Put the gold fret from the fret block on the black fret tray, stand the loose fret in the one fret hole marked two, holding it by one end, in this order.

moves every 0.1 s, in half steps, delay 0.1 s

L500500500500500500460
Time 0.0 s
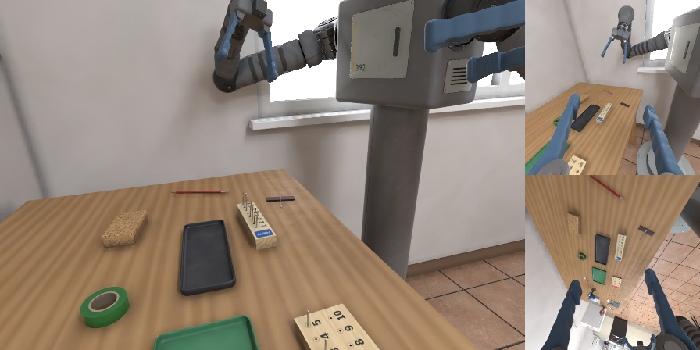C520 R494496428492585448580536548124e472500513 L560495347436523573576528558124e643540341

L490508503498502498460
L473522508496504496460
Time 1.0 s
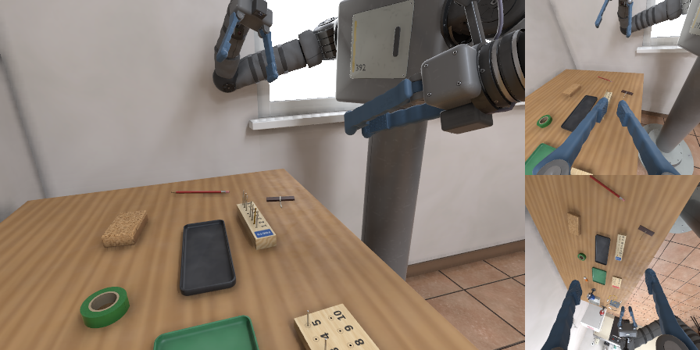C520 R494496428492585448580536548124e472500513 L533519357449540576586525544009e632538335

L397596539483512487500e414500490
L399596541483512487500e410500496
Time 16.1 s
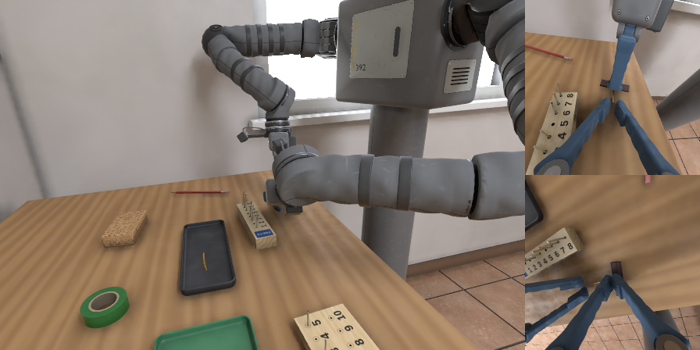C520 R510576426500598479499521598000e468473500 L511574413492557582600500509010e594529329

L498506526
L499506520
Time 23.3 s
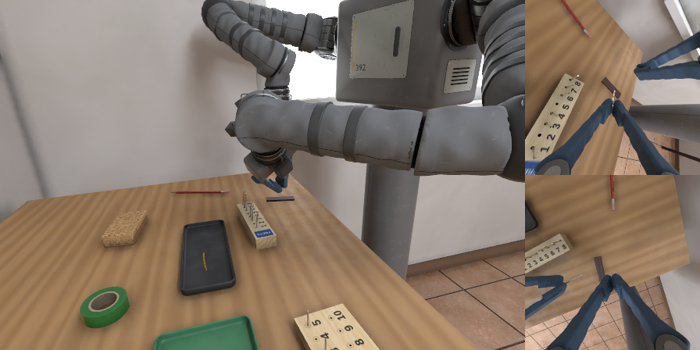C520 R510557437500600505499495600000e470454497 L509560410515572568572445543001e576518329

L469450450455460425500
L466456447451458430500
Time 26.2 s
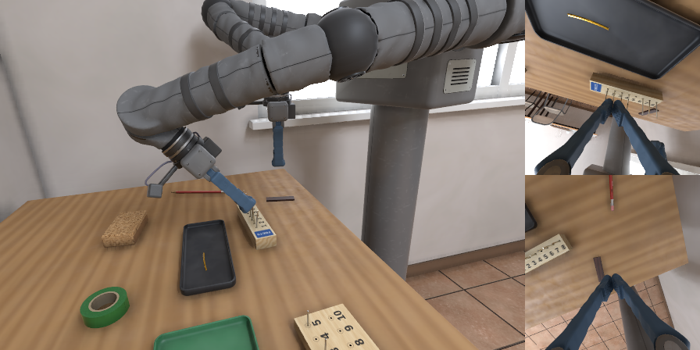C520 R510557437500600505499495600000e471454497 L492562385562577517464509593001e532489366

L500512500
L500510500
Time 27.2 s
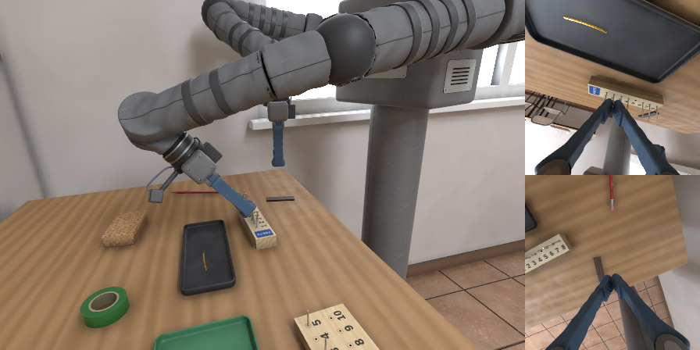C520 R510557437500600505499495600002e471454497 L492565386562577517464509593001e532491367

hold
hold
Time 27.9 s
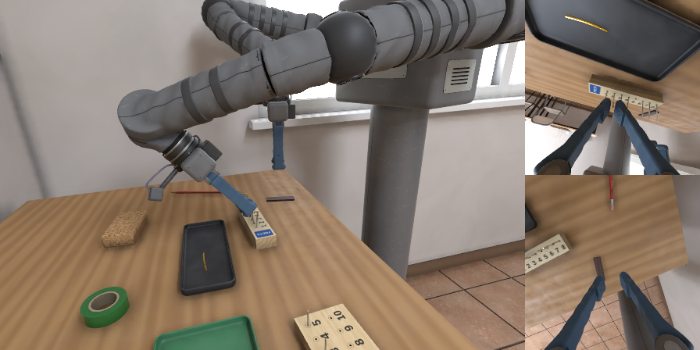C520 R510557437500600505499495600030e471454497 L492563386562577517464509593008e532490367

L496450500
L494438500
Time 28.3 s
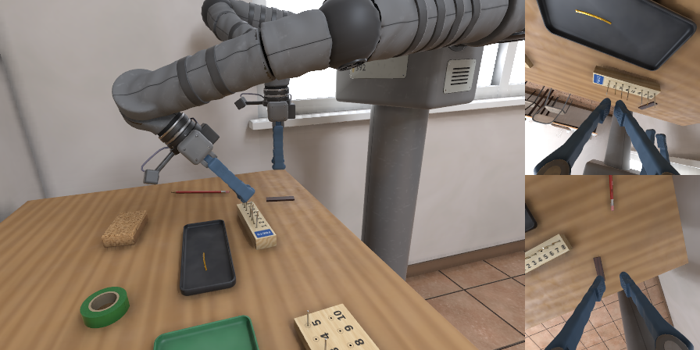C520 R510557437500600505499495600030e471454497 L492554385562577517464509593008e532485364

L474412492
L480434497
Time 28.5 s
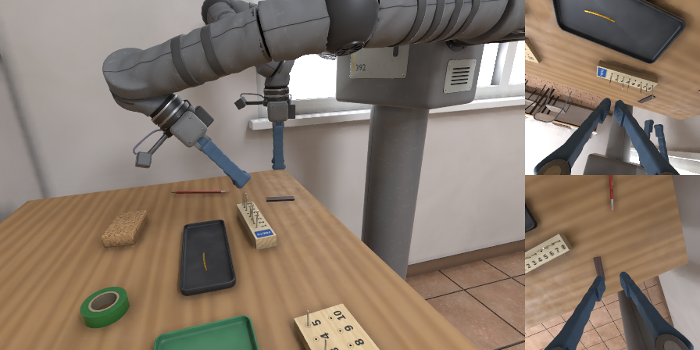C520 R510557437500600505499495600030e471454497 L490545385562577517464509593008e531479365

L488464497
hold
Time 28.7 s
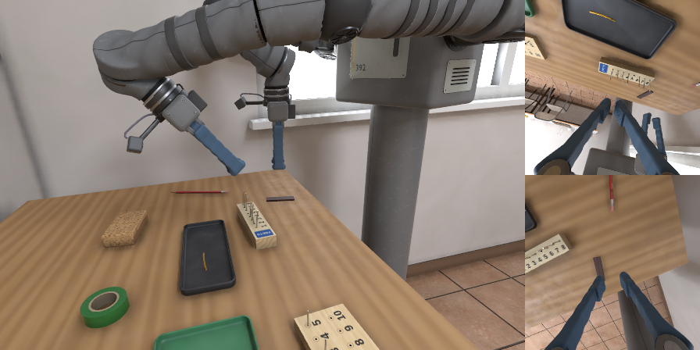C520 R510557437500600505499495600030e471454497 L488540384562577517464509593008e530475368

hold
hold
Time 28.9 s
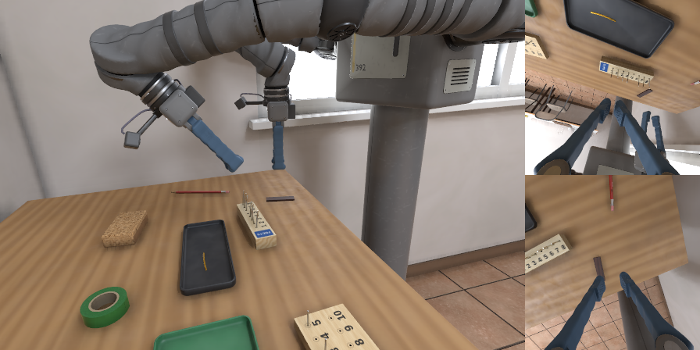C520 R510557437500600505499495600030e471454497 L487539384562577517464509593008e529474370

hold
hold
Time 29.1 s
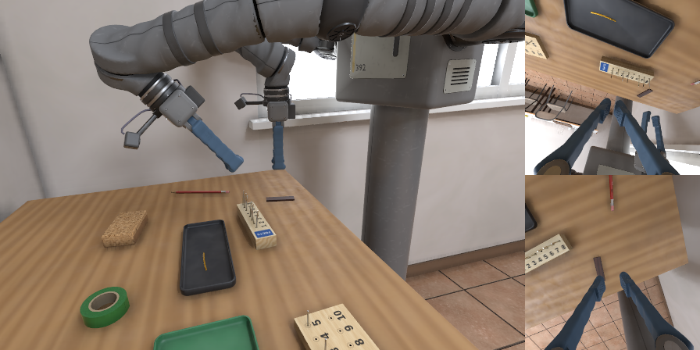C520 R510557437500600505499495600030e471454497 L487539384562577517464509593008e529474370

hold
hold
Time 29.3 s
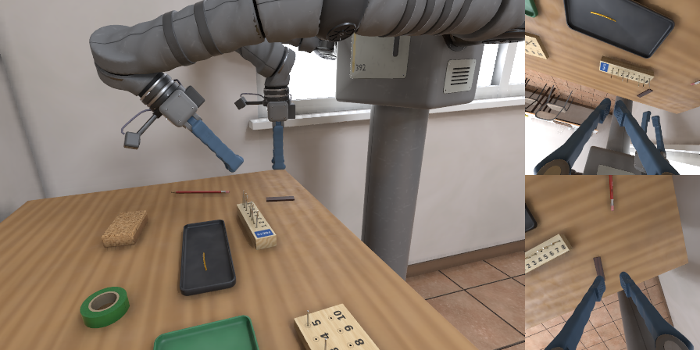C520 R510557437500600505499495600030e471454497 L487539384562577517464509593008e529474370

hold
hold
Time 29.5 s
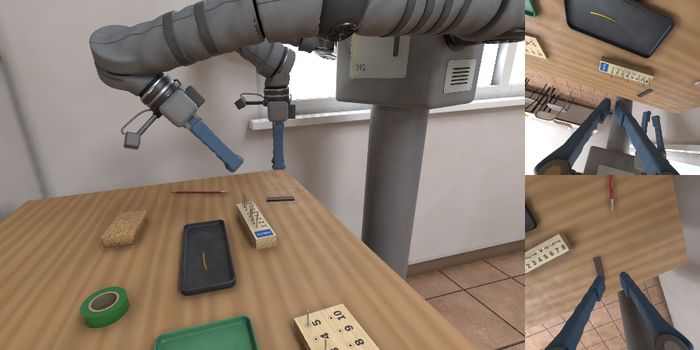C520 R510557437500600505499495600030e471454497 L487539384562577517464509593008e529474370

hold
hold
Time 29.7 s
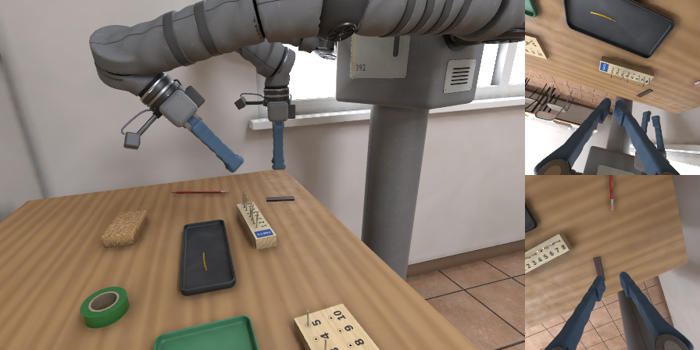C520 R510557437500600505499495600030e471454497 L487539384562577517464509593008e529474370

done
